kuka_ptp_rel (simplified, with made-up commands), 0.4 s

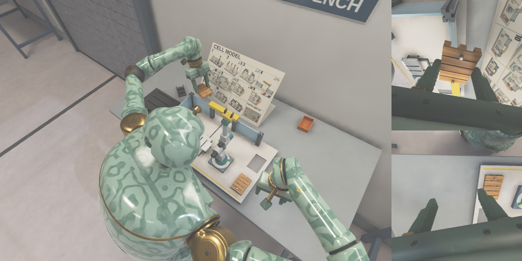R joints 132 57 -100 136 -104 107 13, 368 -212 154, -1 1 -100, -49 87 1, 72. L joints 99 72 -69 97 150 -121 -19, 490 366 161, -1 -34 -94, 100 0 -1, 55. Torso joints 218. Base. Camera 62 -290 909, 28 50 -82, 82 -56 -7

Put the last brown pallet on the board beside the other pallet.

L: PTP_REL {A1 0.75, A2 -13.73, A3 -0.66, A4 4.12, A5 0.00, A6 0.25, A7 1.79}
L: GRIP(43.9)
